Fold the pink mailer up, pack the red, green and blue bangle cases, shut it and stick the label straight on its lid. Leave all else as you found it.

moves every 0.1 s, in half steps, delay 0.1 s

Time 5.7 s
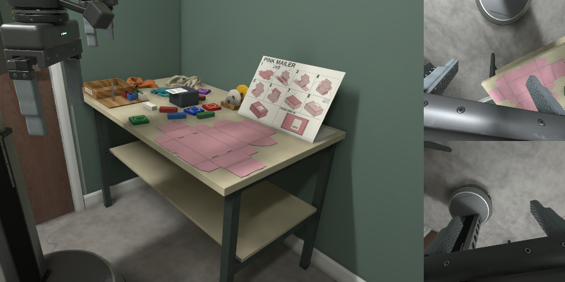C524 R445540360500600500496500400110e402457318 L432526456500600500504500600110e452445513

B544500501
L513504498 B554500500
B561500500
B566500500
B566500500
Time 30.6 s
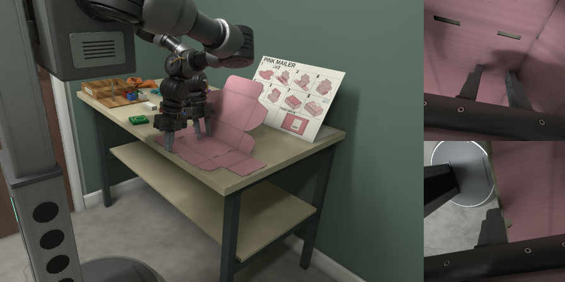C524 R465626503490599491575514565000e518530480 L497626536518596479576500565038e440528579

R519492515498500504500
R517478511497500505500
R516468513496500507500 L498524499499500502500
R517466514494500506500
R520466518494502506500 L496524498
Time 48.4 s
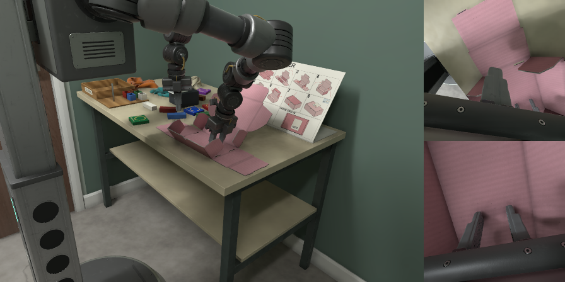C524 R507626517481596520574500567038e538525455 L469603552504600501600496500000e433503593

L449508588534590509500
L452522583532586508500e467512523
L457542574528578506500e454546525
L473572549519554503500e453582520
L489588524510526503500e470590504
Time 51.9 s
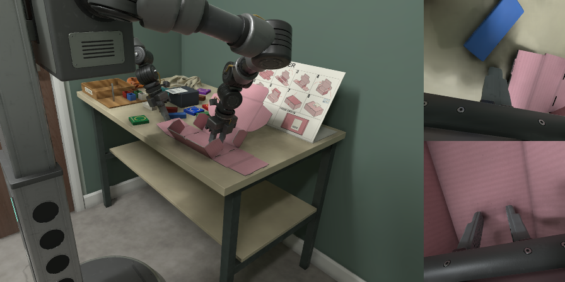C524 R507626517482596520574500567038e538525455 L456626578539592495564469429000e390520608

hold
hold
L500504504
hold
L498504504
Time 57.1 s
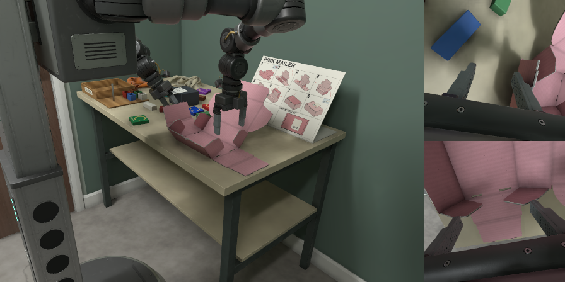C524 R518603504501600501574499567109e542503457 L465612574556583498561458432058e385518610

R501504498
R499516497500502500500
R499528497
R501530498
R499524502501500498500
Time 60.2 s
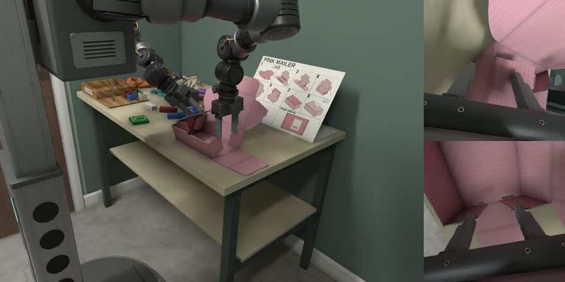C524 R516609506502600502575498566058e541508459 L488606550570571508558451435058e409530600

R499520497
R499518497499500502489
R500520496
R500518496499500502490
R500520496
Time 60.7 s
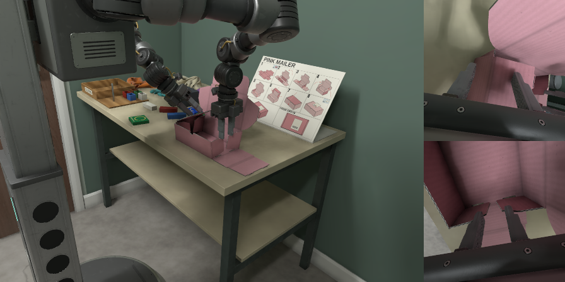C524 R516610505502600502575497566034e540509459 L488606550570571508558451435058e409530600

R499518497496500503491
R499520497
hold
R501514498499498502500
hold
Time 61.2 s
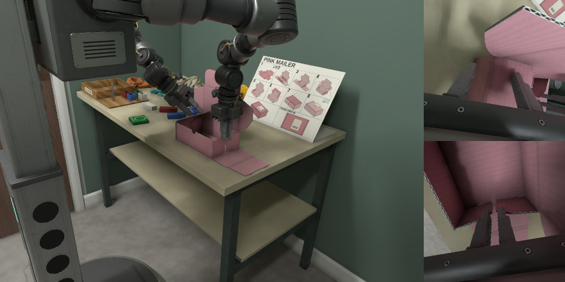C524 R516612505501600500575499566012e540510460 L488606550570571508558451435058e409530600

hold
hold
L517514486500500500494
L528528474501502503491
L525534475511502513500e565508465
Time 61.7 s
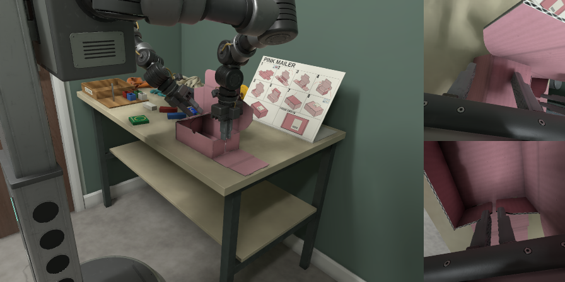C524 R515612505500600500575500567012e540510460 L489607548570571508558451435051e410530599

L514532487526502523500e587496454
L506530497537500532497e607496438
L507534499540500536500e607518417
L505534503535500535492e592528411
L502542505529500534500
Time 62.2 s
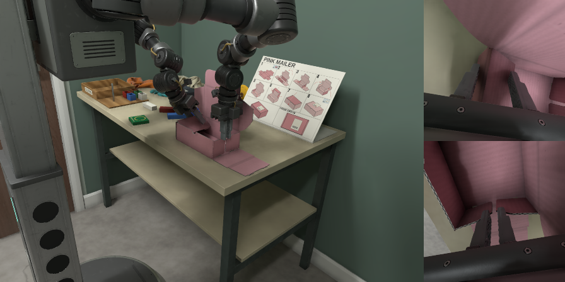C524 R515612505500600501575499567012e540510460 L491614546554580526565481426042e429532587

L499540506519500528494
L493528508508500518500
L492512510500500509488
L491504513
L491500513499500502490
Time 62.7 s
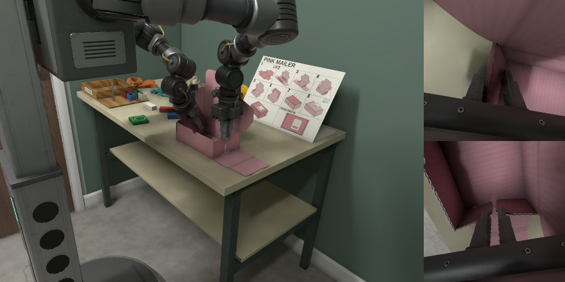C524 R516612505500600500575500567013e540510460 L490620547540585535566500425026e439536575

L490500515500500500490
L492498514500500500490
L496500511502500501490
L498500508502500501491
L499500506502500501491
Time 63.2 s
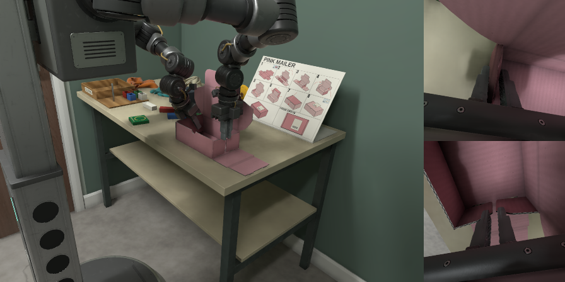C524 R516612505500600501575500567013e540510460 L489620549540585535566499425016e437536578

L500500504500500500492
L500500504500500500493
L500500504502500501493
L500500504501500503493
hold
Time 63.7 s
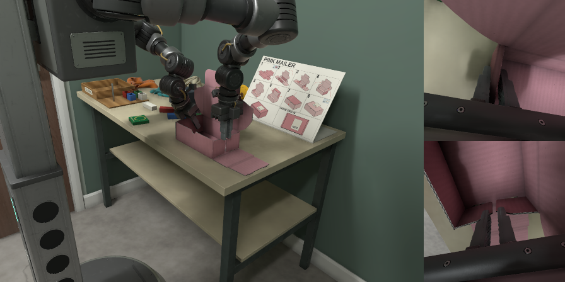C524 R516612505500600500575500567013e540510460 L489620549540585535566500425013e437536578

hold
L501500503500500500500
L501500503500500500504
L502502501
L502506501
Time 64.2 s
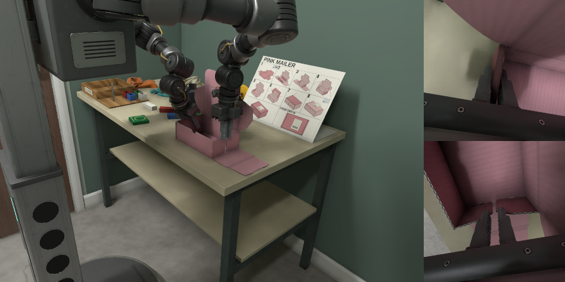C524 R516612505500600500575500567013e540510460 L489619549540585535566500425011e437536578

L502512501
L502516501
L502524501
L502532501
L502536501
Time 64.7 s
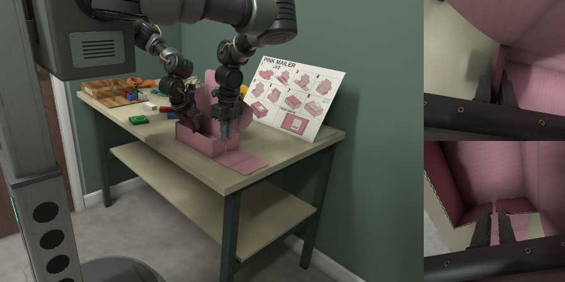C524 R515612505501600501575499567013e540510460 L488621549541584535566500425011e437536578

L502538501
L504538500
hold
hold
hold
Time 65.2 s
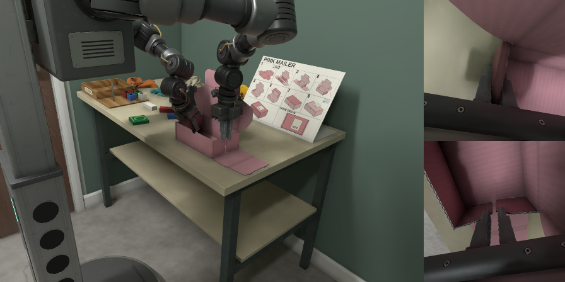C524 R515612505501600501575499567013e540510460 L488623549537587533567500425009e436537578

L506530501
L506532501
L506534501
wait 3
L508534502
L508538502
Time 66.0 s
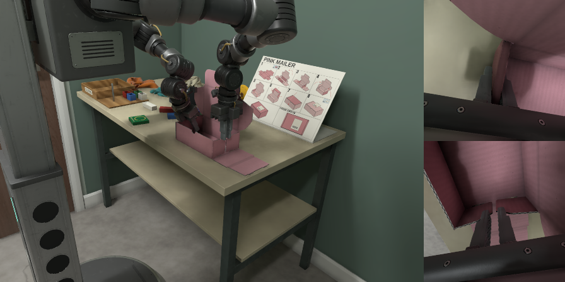C524 R515612505501600501575499567013e540510460 L488623549537587533567500425009e436537578

hold
hold
hold
L507530504508502490490
L507526504
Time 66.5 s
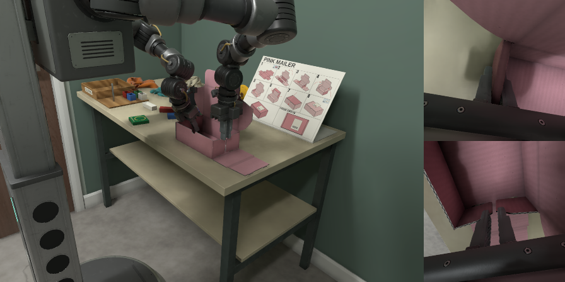C524 R515612505501600501575499566013e540510460 L488623549536587532567500425009e436537578

L507520504
L507516504
hold
L507514504
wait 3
L507514504509502491513
hold
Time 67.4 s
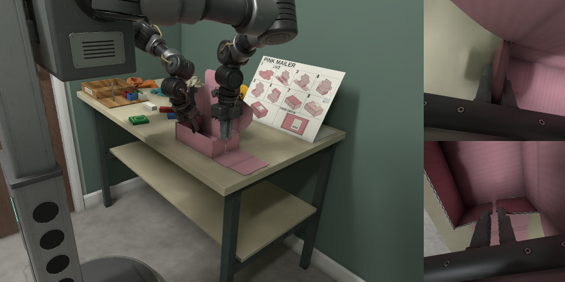C524 R515612505500600501575499567013e540510460 L488623549536588532567500425009e436537578

hold
hold
L507512504507500492512
L509504500
L514494496
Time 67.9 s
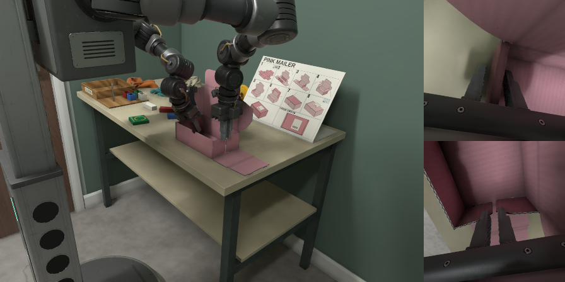C524 R515612505500600501575499567013e540510460 L488623549538587532566499425034e436537578

L516486493
L516486493
hold
hold
hold
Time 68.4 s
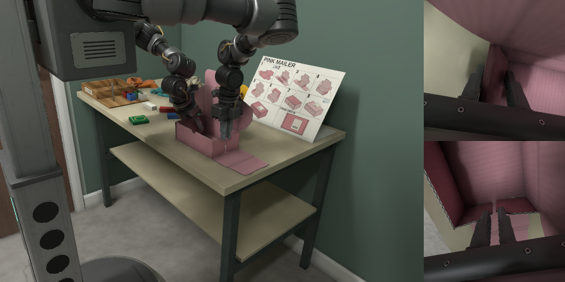C524 R515612505500600500575500567013e540510460 L490620547540585534566499425034e438537576

hold
hold
L502504501
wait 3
L498502504502500501490
L496502507502500501481
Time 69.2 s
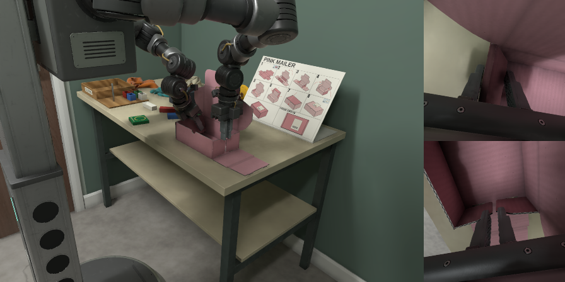C524 R515612505500600500575500567013e540510460 L490620548540585535566499425034e438537576

L495502509
L495504509
L501508503
L501514503
L501518503
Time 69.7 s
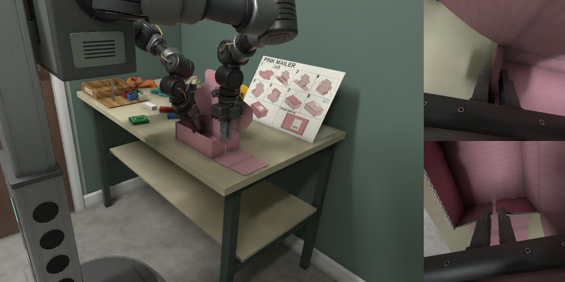C524 R515612505500600500575500567013e540510460 L489620549540585535566500425015e437537577

L501518503499500502496
L501518503
L500516504501500498492
hold
hold
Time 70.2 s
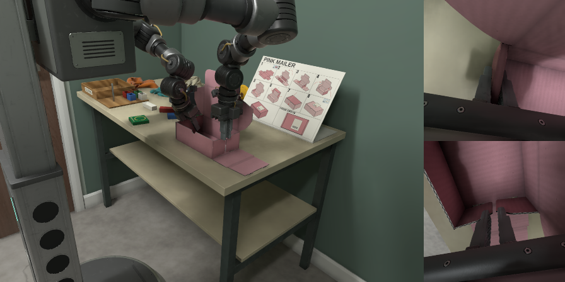C524 R515612505500600501575499567013e540510460 L488622549538586534567500425009e436537577

L504516502
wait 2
R504502502
hold
R504504502500500500500
hold
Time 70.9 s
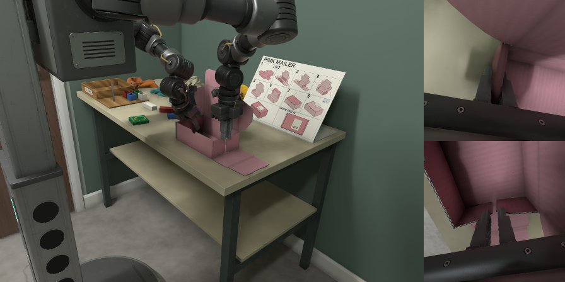C524 R515612505500600500575500567013e540510460 L488622549539585534566500425009e436537578

R504502502
R504502502499500502500
hold
hold
R502504501500500500505
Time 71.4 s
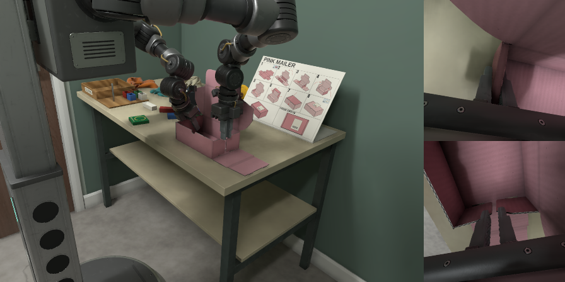C524 R516612505500600500575500567014e540510460 L488622549539585535566500425009e436537578

R502508501
R501514498
hold
hold
L504518502
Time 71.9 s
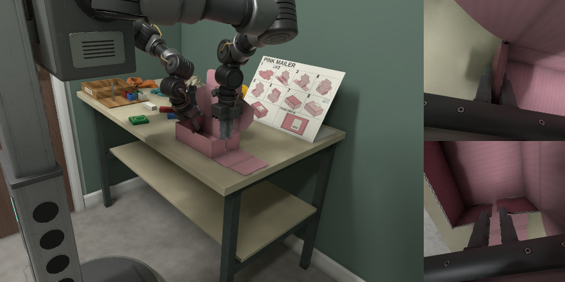C524 R515612505501600501575499567017e540510460 L488622549539585535566500425009e436537578

L504522502
L504526502
L504530502
hold
hold
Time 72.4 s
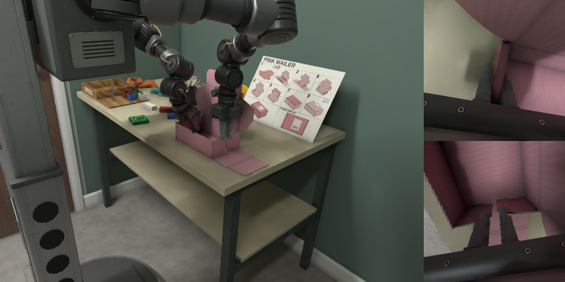C524 R515612505501600501575499567017e540510460 L488622549539586534566500425010e436537578

hold
R499512502 L503520504
R496504503497500501483 L503516504
R502478496497492501500
R512454486496478498500 L505514503
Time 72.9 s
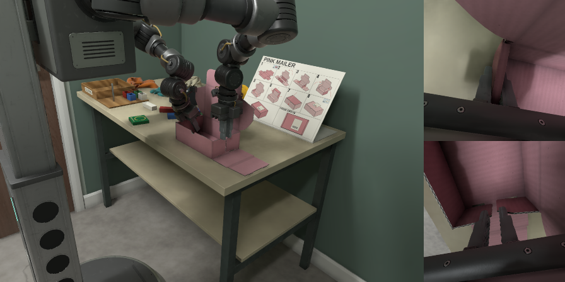C524 R515612505501600501575499567017e540510460 L488622549538586534566500425010e436538578

R533454468495452493500
R551478448491428488500
R561498438490414485500e513466475
R567500436489410483500
R563500439491410484500
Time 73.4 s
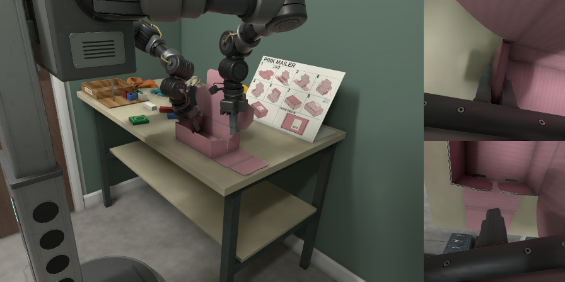C524 R523605496508600497539499592000e543501455 L488622549538586534566500425009e436537578

R563500439488410484500e525498438
R563500439488408484500e525508425
R562504441488410484500e527516412
R557518447493416484500e521520411
R548540454493428487500e515544410
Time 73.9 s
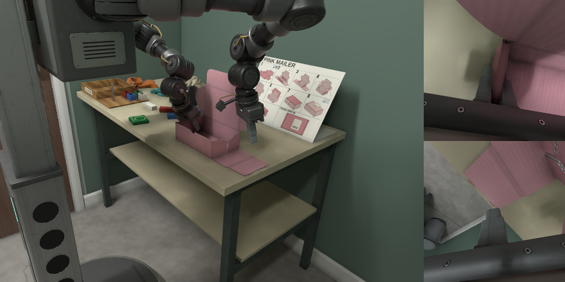C524 R538604481523597501465507593000e549499440 L488622549538586534566500425009e436538578

R533570468493450492500e506562439
R518584487496476495500
R505564498
R502530501 L503514504
hold
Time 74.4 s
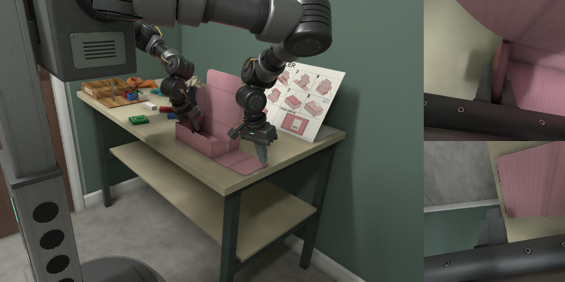C524 R545618474528596506435514575000e550512429 L488622549538586534566500425009e436538578

hold
hold
hold
R502502505
hold
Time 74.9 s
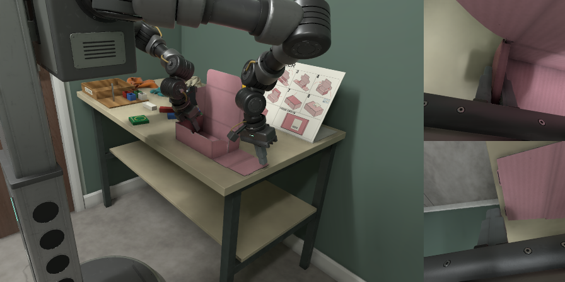C524 R545619474528596507435514575000e550512428 L488622549538586534566500425009e436538578

hold
hold
R506520506
R510538508
R511544506
R506534506
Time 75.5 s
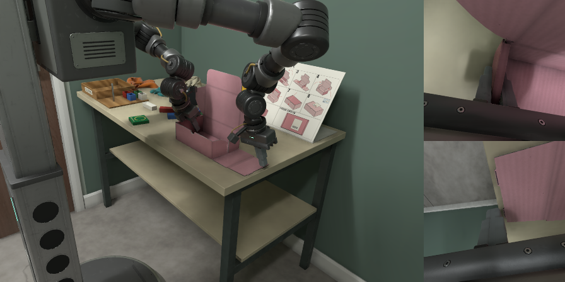C524 R546622475528596506435514575000e549514429 L488622549538586534566500425009e436538578

R496518511
R488504518
R488482518494500494500
R490464515484500487500
R484448521473500478500
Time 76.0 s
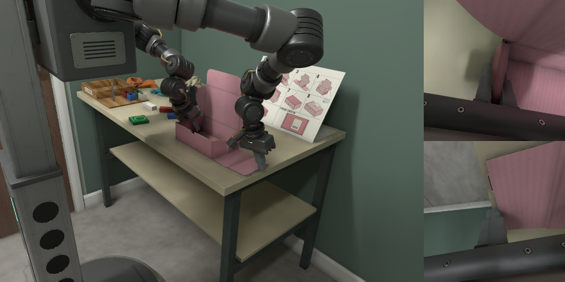C524 R545626476529596506435515575000e548517433 L488622549538586534566500425009e436538578

R477444529467500473500e454480646
R471446536463498468500e427478674
R472452539466498470500e419476661
R493474517497500496500e487466536
R521500486534500530500e569456378
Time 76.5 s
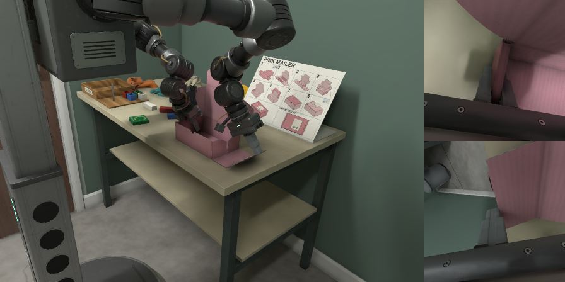C524 R542614480549585482442547567000e536512466 L488622549538586534566500425009e436538578

R543528467558502552500
R548546471566500559500
R543562487569500558500
R535566503569500556500
R524552506555500541500
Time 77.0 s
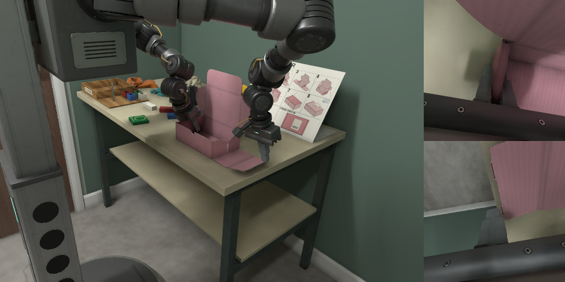C524 R548619477518597516435499576000e550510423 L489623549538586534566500425010e435538578

R514526503531498522500
L502514505505500496500
R501502503
hold
R500502504
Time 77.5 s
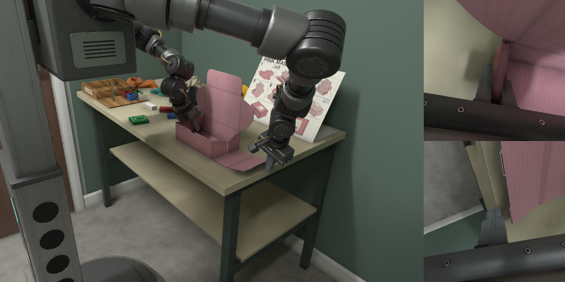C524 R551626478500592540438469572000e549517406 L489623549538586533566500425009e436538578

R492502514501500503500
R485498528504500505500
R483478534512502507500
R486458533518504508530
R488438530520504502500
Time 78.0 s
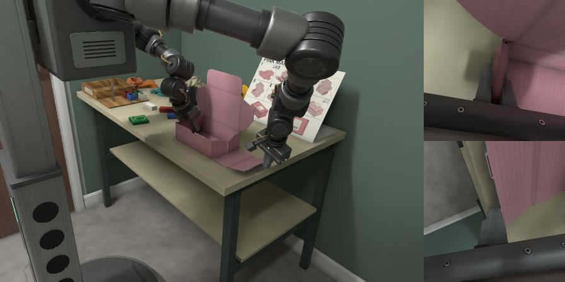C524 R549625480498591541438467571000e549518407 L489623549538586534566500425009e436538578

R488432530518506496540
R483432534516508491540
R471442536516510488536
R456454538514508487500
R447468539513508489500
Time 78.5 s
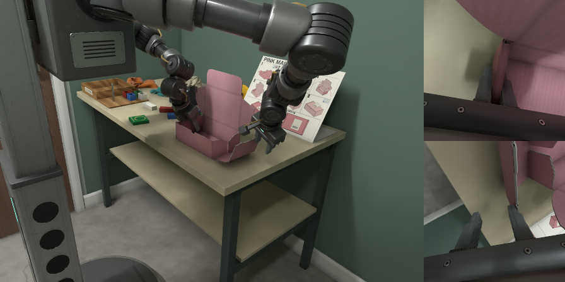C524 R545611487503584554441458569043e548514399 L489623549538586534566500425009e436538578

R445480547514508492500e500520521 L503514504
R445488554514508492500e499530536
R448498561513506493500e498536545
R450506562512504495500e494544549
R452514563509504496500e493544555
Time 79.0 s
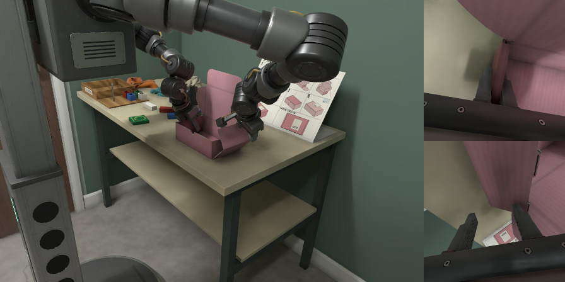C524 R532603499516575564442454568058e548519404 L489623549538586533565500424009e436538578

R456518556507502499500e492538552
R472514535e492526535
hold
hold
R501506503499500502494
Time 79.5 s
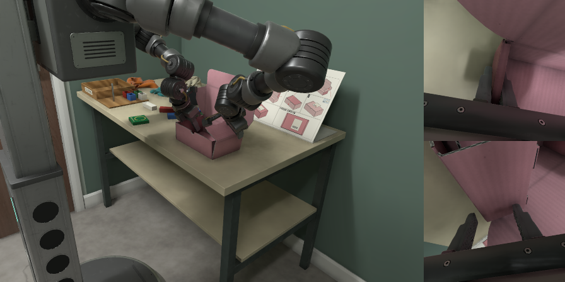C524 R523606510518571568443451566058e546527414 L489623549538586533566500424009e436538578

R489516517
R479528530498500499491
R481534526484500487500
R491534513467500473497
R496534507457500465500
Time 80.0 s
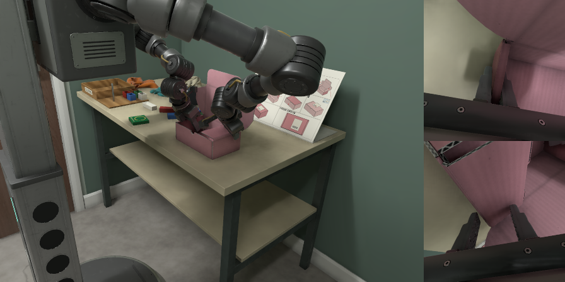C524 R521609513520573565442455568049e545530420 L489623549538586534566500424010e436538578

R501538507456498464494
R504544505458498472500e460516622
R505546503465500481490
R508534498477500492490
R505520496488500500489
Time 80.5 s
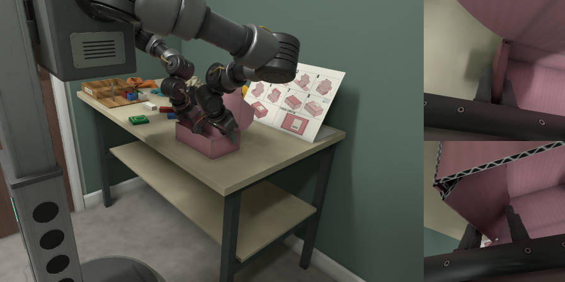C524 R521617512541583538435496576033e539532447 L488623549538586534566500425010e436538578

R508508493
R508506493498500504490
R509504491499500502490
R509502491500500500490
R509502491500500500490
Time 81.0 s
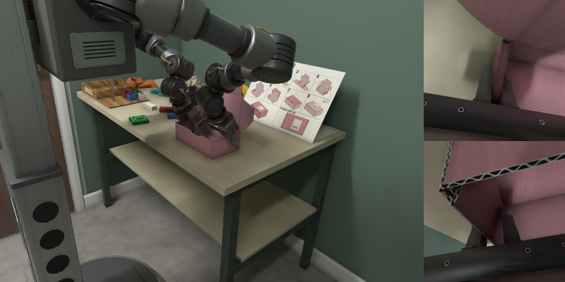C524 R522619511540585535435500576021e539532448 L488623549538586534566500425009e436538578

R509502496498502499491
R508502498498502499492
R507502499498500499493
R507502499500500500493
R507502499500500500494
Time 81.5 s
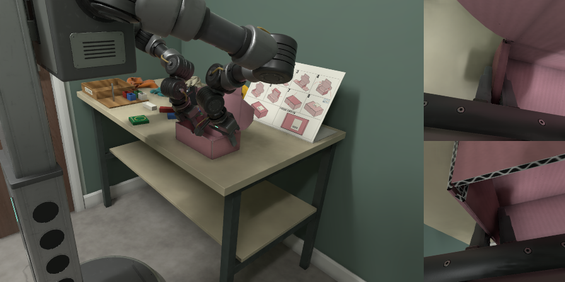C524 R523619510540585535435500576013e539532447 L489623549538586533565500424009e436538578

hold
hold
hold
hold
hold
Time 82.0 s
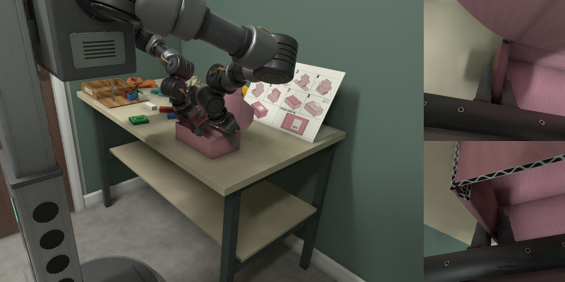C524 R523619510540585535435499576011e539532447 L489623549538586533565500424009e436538578

R504504500498500499504
R504508500
R504514502
R504522502
R504528502500502500506
